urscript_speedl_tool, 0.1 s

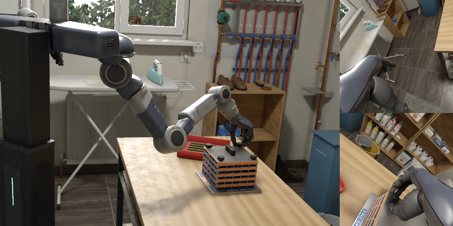R 321 605 1714, 0 100 0, 97 0 26, 22, tips 12 27 124, 25 63 126, 6 64 126, -10 42 56, -22 41 51. L -500 382 1975, 0 100 0, -54 0 -84, 96, tips 15 12 123, 21 -106 124, 4 -106 125, -13 -107 122, -28 -104 102. Base. Camera 746, 2 28 96, 100 -6 0

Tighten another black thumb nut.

speedl(in_tool([0.000, 0.000, 0.000, 0.00, 0.00, 0.00]), a=5) # right
rq_move(180) # right
set_thumb([0.001, -0.009, 0.000]) # right
set_index([-0.005, 0.022, 0.000]) # right
set_middle([-0.001, 0.021, 0.004]) # right
set_ring([0.004, -0.008, 0.017]) # right
set_little([-0.005, -0.002, 0.016]) # right
speedl(in_tool([0.000, 0.000, 0.000, 0.00, 0.00, 0.00]), a=5) # left
rq_move(0) # left
set_thumb([0.000, 0.000, 0.000]) # left
set_index([0.000, 0.000, 0.000]) # left
set_middle([0.000, 0.000, 0.000]) # left
set_ring([0.000, 0.000, 0.000]) # left
set_little([0.000, 0.000, 0.000]) # left
set_base([0.000, 0.000, 0.00])
